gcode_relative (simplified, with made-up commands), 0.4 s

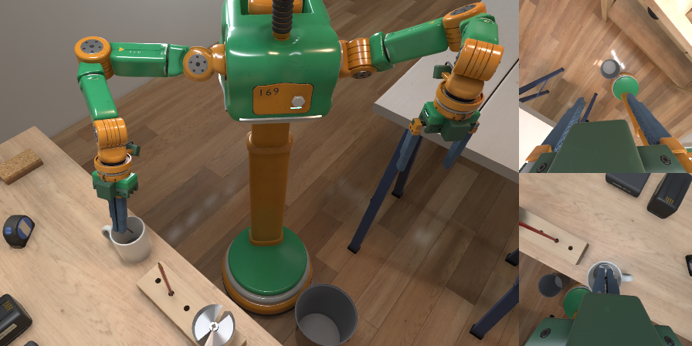R 338 -374 131, 31 -12 -94, -37 -93 0, 3. L 347 252 305, 0 0 -100, 0 -100 0, 80. Camera 814 -105 854, -64 5 -76, 7 100 1

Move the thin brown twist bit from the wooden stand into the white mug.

T1 G91 G1 X-4.9 Y0.6 Z-49.1 A1.4 B3.7 C-0.4 S0.0
